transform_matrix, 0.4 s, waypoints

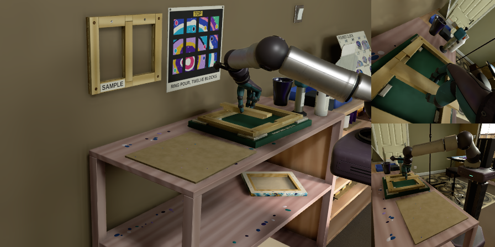R 627 -194 91, 0 0 -100, -9 -100 0, 30, tips 14 22 124, 24 67 125, 6 67 125, -10 42 56, -22 42 51. Base. Camera -258 1336 584, 58 -75 -31, -78 -62 3
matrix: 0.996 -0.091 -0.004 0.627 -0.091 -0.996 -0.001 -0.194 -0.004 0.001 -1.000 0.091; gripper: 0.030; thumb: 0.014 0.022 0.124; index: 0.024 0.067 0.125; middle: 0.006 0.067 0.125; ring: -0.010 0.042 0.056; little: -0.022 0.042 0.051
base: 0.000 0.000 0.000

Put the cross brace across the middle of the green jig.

matrix: 0.996 -0.091 -0.001 0.630 -0.091 -0.996 -0.003 -0.254 -0.001 0.003 -1.000 0.071; gripper: 0.015; thumb: 0.017 0.046 0.117; index: 0.022 0.056 0.122; middle: 0.006 0.056 0.121; ring: -0.011 0.042 0.056
